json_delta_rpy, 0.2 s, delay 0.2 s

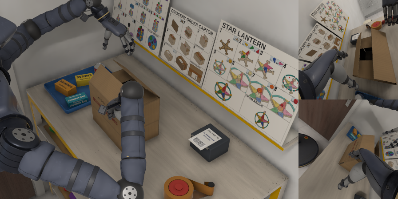R 430 -108 1066, 9 -5 -99, -11 99 -6, 96, tips 15 -12 123, 21 106 124, 4 107 125, -13 107 121, -28 105 102. L 581 226 1155, 1 -2 -100, -62 79 -2, 96, tips 15 12 123, 21 -104 125, 5 -106 125, -12 -106 122, -28 -104 102. Base. Camera 28 -1054 1993, 38 69 -62, 88 -48 0

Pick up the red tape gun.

{"right": {"position": {"x": 18.3, "y": -44.8, "z": -28.5}, "rotation": {"roll": 0.9, "pitch": 0.9, "yaw": -0.1}}}
